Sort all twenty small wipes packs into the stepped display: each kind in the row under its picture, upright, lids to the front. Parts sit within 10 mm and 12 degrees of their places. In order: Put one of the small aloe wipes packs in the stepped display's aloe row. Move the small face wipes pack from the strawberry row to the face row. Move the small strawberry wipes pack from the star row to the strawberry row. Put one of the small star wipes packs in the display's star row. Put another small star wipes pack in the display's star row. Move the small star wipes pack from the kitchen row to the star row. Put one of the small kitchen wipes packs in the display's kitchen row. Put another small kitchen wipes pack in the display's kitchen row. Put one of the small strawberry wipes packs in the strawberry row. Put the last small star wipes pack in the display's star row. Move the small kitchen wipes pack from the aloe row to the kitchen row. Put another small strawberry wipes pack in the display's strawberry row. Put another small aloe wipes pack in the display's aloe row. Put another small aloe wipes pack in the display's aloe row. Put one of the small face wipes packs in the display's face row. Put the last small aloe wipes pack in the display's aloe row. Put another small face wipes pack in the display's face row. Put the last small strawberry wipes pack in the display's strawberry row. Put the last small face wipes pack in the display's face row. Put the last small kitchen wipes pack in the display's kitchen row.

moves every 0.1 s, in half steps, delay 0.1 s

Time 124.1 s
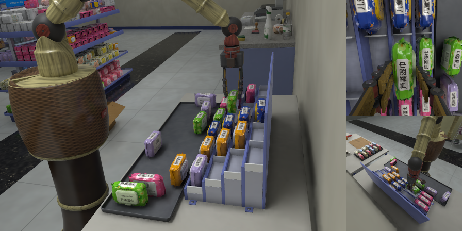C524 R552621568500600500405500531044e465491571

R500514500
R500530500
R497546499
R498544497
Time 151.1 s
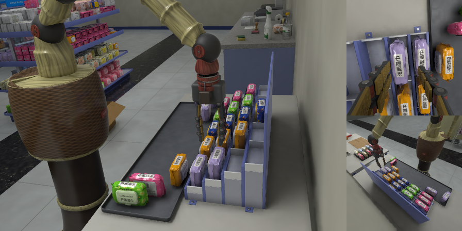C524 R513617468501600500411501545052e441484518

R395524492501556502500
R398532490501556502500
R398532492500556500500
R396532494499556503500
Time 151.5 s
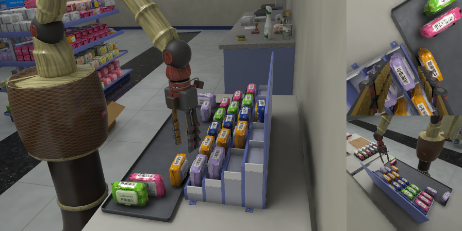C524 R494621465501600500431501573052e435480515

R396532494499554503500
R397532491500554500500
R397532491500556500500
R397530491498556501500
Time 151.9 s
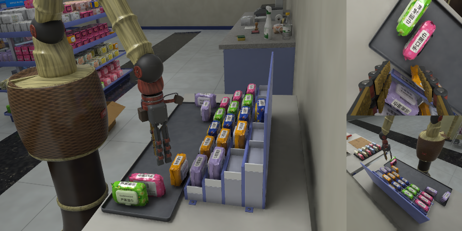C524 R473629463501600500465500594052e426478511

R398532492499554503500
R398532492501554502500
R408530493500548500500
R426522495498540501500
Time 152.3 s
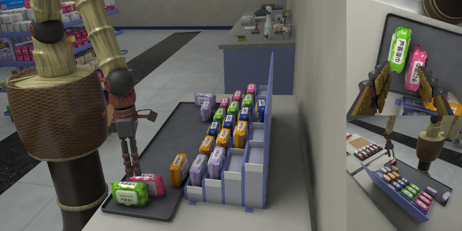C524 R450637461501600501509499600052e415479504

R453512498498526501500
R478502500
hold
hold
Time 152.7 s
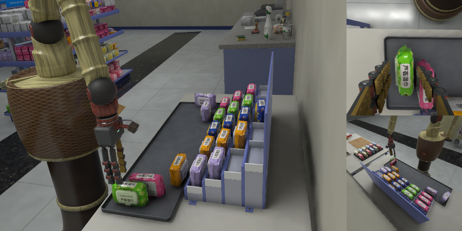C524 R441640460501600500525500597052e413479503

R498512501500502500500
R497526499
R496532501
R498526501
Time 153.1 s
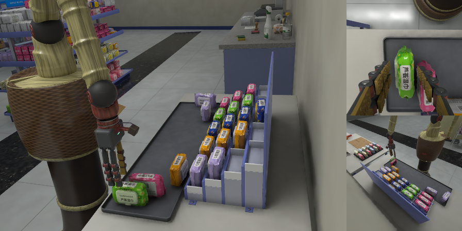C524 R441643460501600500526500597052e413481502

R499522503498500501500
R499518503
R499518503
R498514501
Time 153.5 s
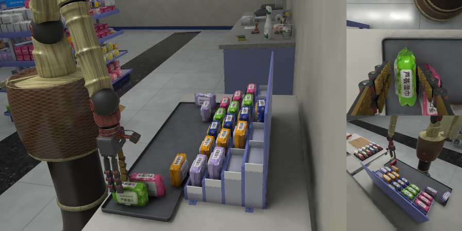C524 R441649460500600500525500597052e415487499

R498508501
hold
hold
hold
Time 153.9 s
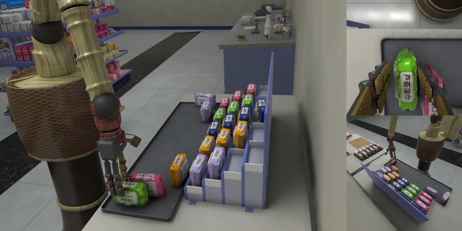C524 R441651459500600500525500597052e415488499

R498496504500500500489
hold
hold
hold
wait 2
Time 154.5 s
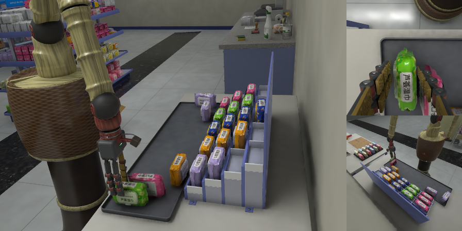C524 R441651459500600500525500597047e415488499

hold
hold
R498492501
R498484501
R498460501
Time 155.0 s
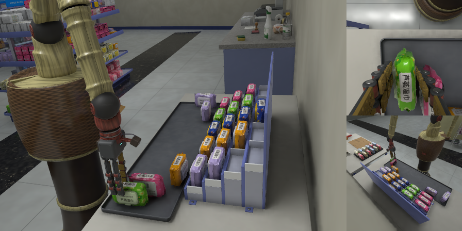C524 R441651459500600500525500597044e415488499

R499428503
R501398502
R499384503
R511388512502486499500
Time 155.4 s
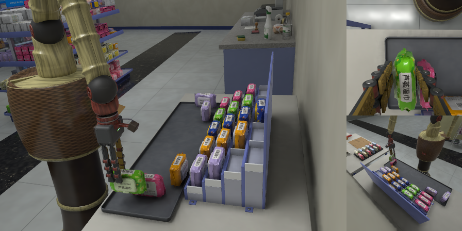C524 R441633460500600499525501597044e411474506

R532398529501466497500
R558416545499444498500
R574438558498428497500
R584456569498418497500
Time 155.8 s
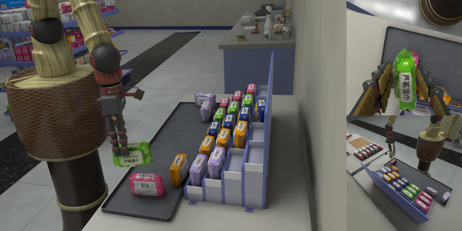C524 R449617466501600499498501600044e410464515

R586466569498414497500
R587468571498412497500
R587470571497412495500
R587468571495412496500
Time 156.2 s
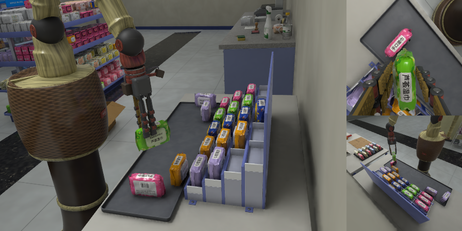C524 R470610482504600498435504576044e418459528

R587468571495412496500
R589470573495412496500
R587470571494412495500
R587470571492414496500
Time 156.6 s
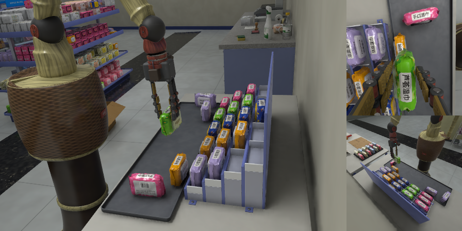C524 R488604496508600497403508523044e423458537

R587468571492414498500
R587470571492412498500
R589468570491412497500
R587470571491414497500
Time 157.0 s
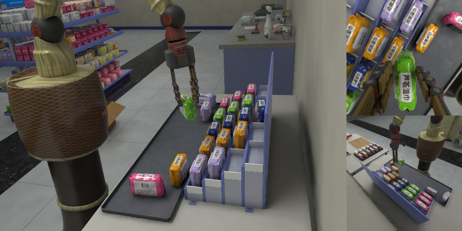C524 R504599509510599496405508468044e428457543

R587468571491414497500
R586470569489414498500
R586468569489414498500
R585470571487414499500
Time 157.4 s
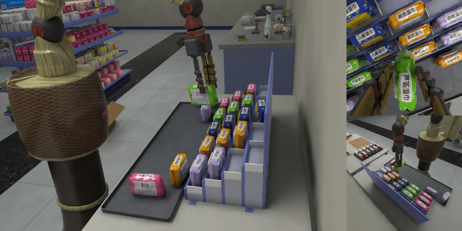C524 R522594523513599495442504419044e434459551

R586468569487414499500
R585470568486414500500
R587468567484414499500
R585470568484414499500
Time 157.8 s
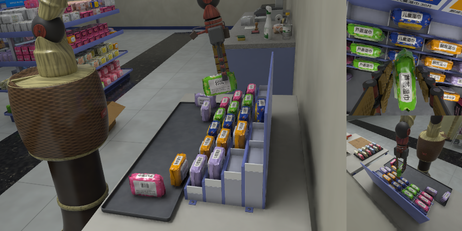C524 R541588538516599494500494400044e441462558

R585468568484416499500
R584470566484416501500
R584470566483414500500
R584484566483416500500
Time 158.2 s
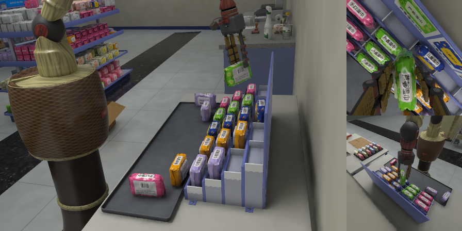C524 R559583552519598493557483419044e450468565

R582506563483420500500
R568542553486432500500
R546576536490452500500
R522588519493472497500
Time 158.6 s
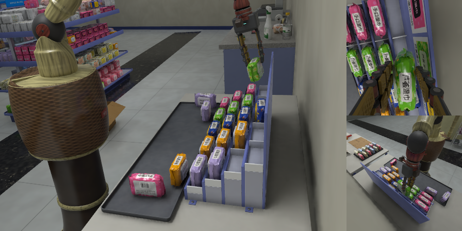C524 R575588565522597493590477462044e460480571

R506576505496486498500
R497546499
R493520497
hold
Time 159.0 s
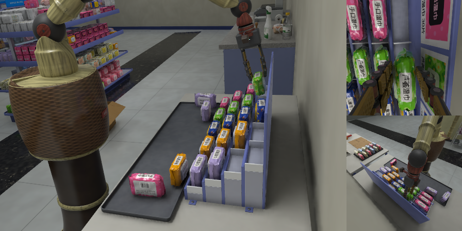C524 R578602567523597493593476471044e465490573

hold
hold
hold
hold
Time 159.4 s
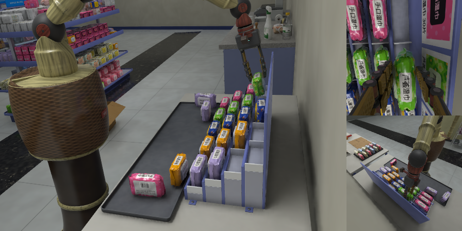C524 R578602567523597493593476471044e465490573

R495496493
hold
hold
hold
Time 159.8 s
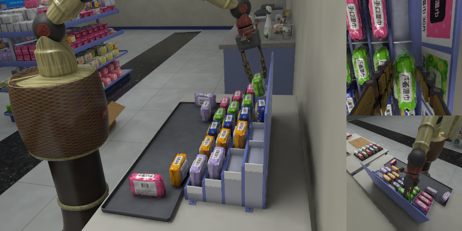C524 R577603566523597493592476470044e465490572

hold
R499512498
R500530500500502500500
R501544497
R503542498
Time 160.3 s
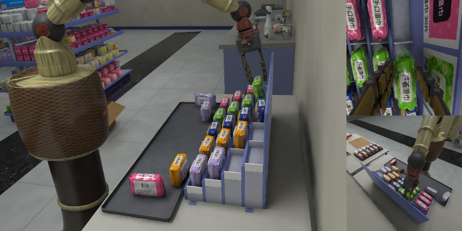C524 R578607566523597493592476470044e466492572

R502536496
R498532497
R498524497
R498518497
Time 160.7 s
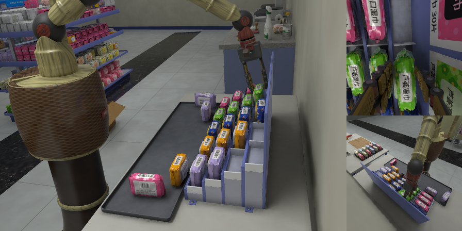C524 R579616566522597493592476470044e469498572

R499506498
hold
hold
hold
hold
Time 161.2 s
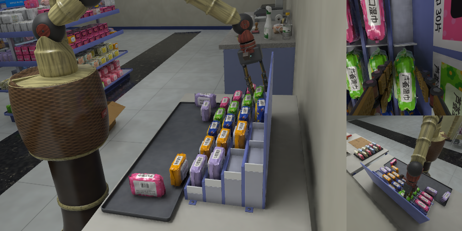C524 R579618566523597493592476470044e470500572

R496496498500500500508
hold
hold
hold
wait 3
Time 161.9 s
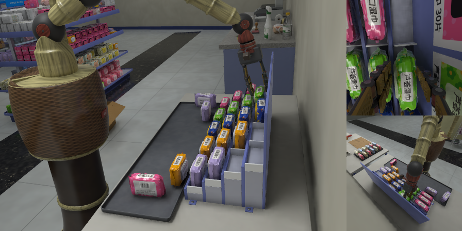C524 R579618566523597492592476470052e470501572

R497496499
R497494499
R494484499
R491470501
R487452502
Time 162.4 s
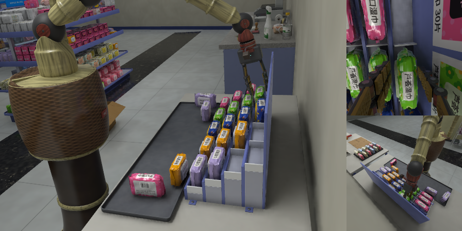C524 R579617566523597492592476470052e470500572

R478444510
R454458532502500503500
R432484556503498508500
R419518570502498511500
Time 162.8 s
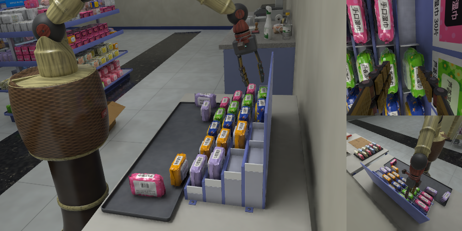C524 R573608570522597493592477470052e465491574

R422538573502498511500
R422552570503498512500
R425552568503496512500
R425550568504496509500
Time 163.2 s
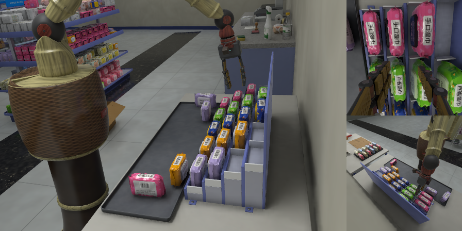C524 R557617585515599495594485471052e461486581

R424552569504496509500
R422552570504498509500
R424550569503498512500
R425550571503498512500
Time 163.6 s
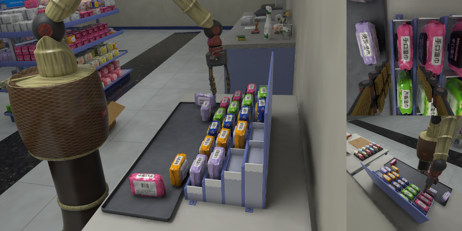C524 R542628600508600497596491473052e460487588

R427550567505496511500
R436542556503496508500
R451530541503498505500
R473514524502500503500
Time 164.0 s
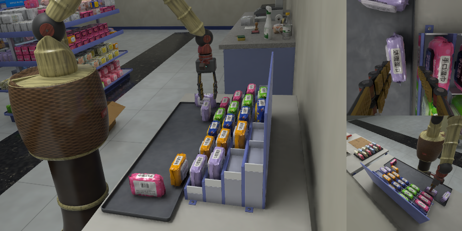C524 R528638613501600499597498475052e459490596

hold
R499496498
hold
R499498498
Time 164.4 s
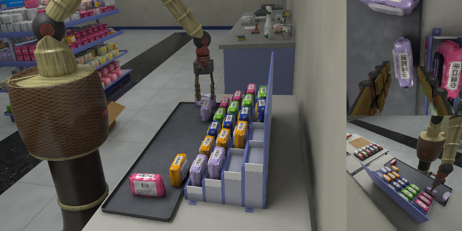C524 R526640615500600500597500475052e459491598

R497512499500494500500
R497528499500488500500
R494540499
R497540499
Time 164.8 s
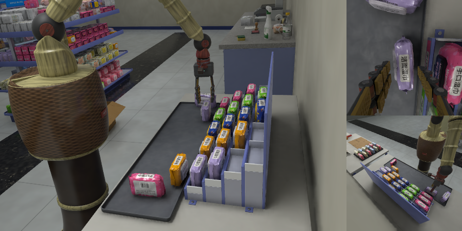C524 R526644615500600499598500480052e460493598

R497532499
R497522499
R496510498
hold
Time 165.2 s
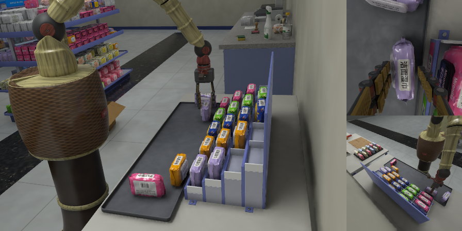C524 R526651616500600500598500480052e462499599

hold
hold
R499496498500500500489
hold
hold
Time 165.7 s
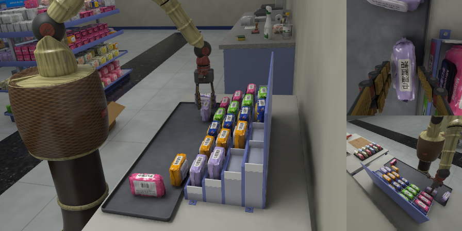C524 R526651615500600500598500480052e462499599

hold
hold
hold
hold
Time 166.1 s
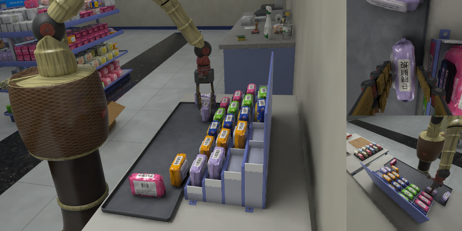C524 R526651615500600499598500480044e462499599

hold
R497490499
R496482498
R498458497
R497426495
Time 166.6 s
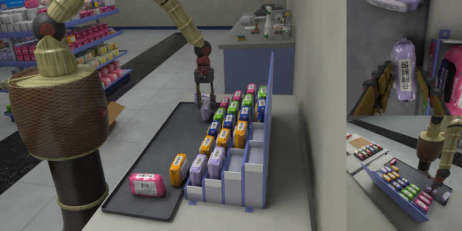C524 R526650615500600499598500480044e462498599

R501402480
R501400451
R502418421
R505438402501502502500
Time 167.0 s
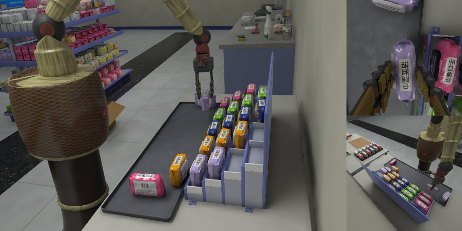C524 R526634611500600499598499480044e457486595

R505454390
R507460386500502500500
R505462387499502498500
R502462387500504500500
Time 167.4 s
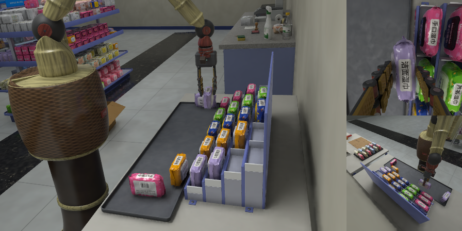C524 R528624590500600500598500479044e454479582

R502462387
R504464386
R505464387497502499500
R505464387
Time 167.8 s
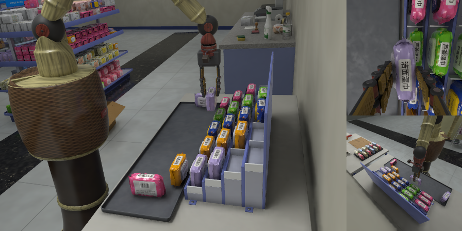C524 R529617566500600501597500477044e453475570

R504464388497502499500
R502464387500504500500
R504464386
R504464386
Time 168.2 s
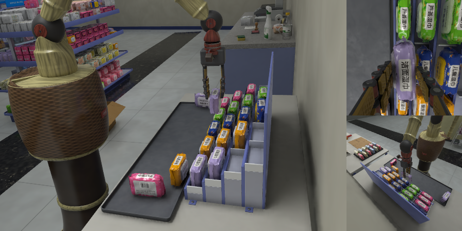C524 R530611543500600500597500475044e451473558

R504464388497502499500
R504464388
R504464388499502498500
R504462388500504500500
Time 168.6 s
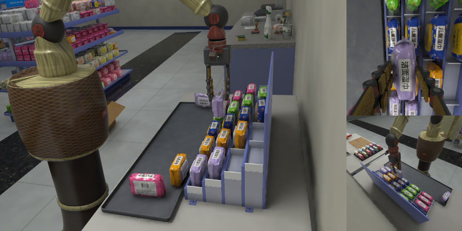C524 R532604520500600500596500474044e449474547

R504464388
R505464387
R505466390499502498500
R503464391
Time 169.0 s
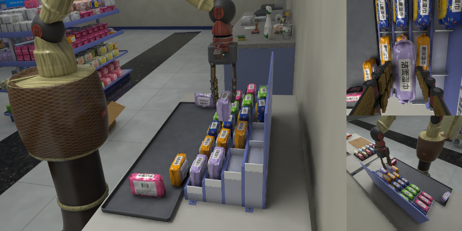C524 R533597493500600501596501472044e449479532

R503474391497502499500
R503498394497502499500
R504536410
R503572437499502498500
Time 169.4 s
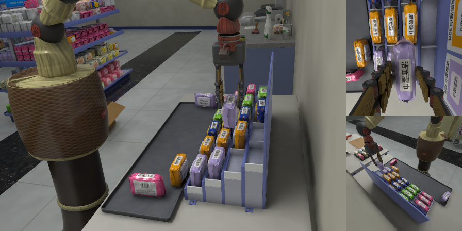C524 R535593473500600500596500471044e450486524

R499588467
R498580489
R498550501
R497520507
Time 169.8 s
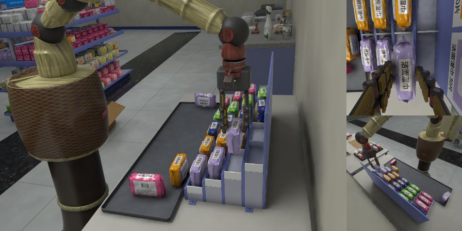C524 R535610463500600501595500470044e453500517

hold
hold
hold
hold
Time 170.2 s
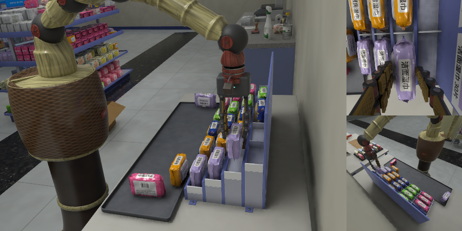C524 R535613463500600500595500470044e453502517

hold
R497494507
R498494508
hold
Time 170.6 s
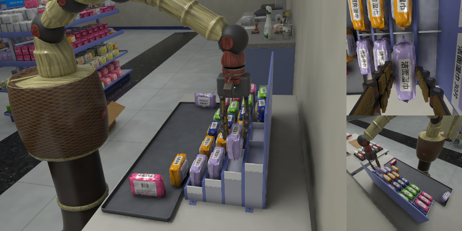C524 R535613463500600500595500470044e453502517

R498494504
hold
hold
R497506502
R498522504500502500500
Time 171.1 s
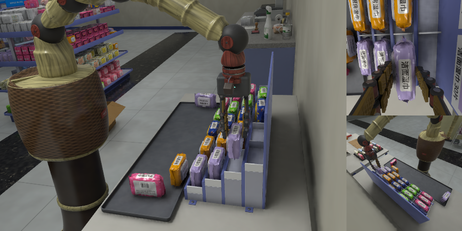C524 R536613464500600500595500470044e453502517

R498540504
R499548503
R497546502
R497536502
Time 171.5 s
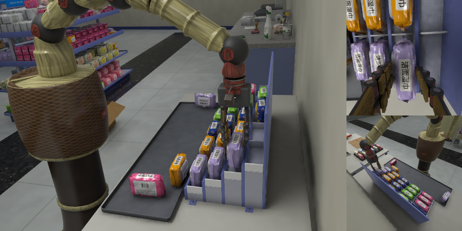C524 R536623464500600500595500469044e455507516

R497520502
R496506505
hold
hold
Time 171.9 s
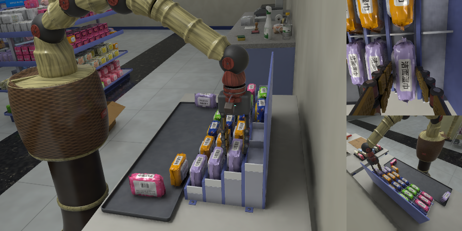C524 R536627464500600500595500469044e455511516

R497496502
hold
hold
R496496501
hold
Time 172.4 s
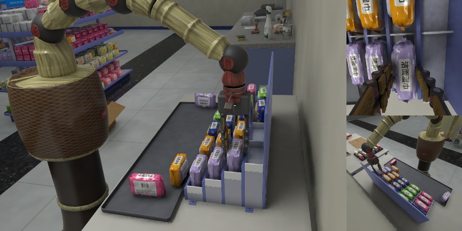C524 R536627464500600500595500469044e455511516

hold
hold
R498496504500500500510
R498496504500500500508
hold
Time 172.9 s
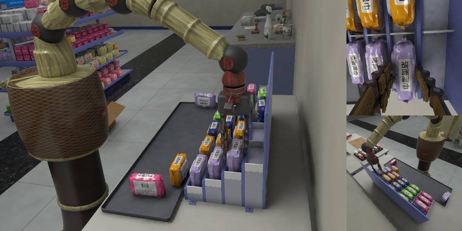C524 R535627464500600500595500469044e455511516

hold
hold
hold
R497490502
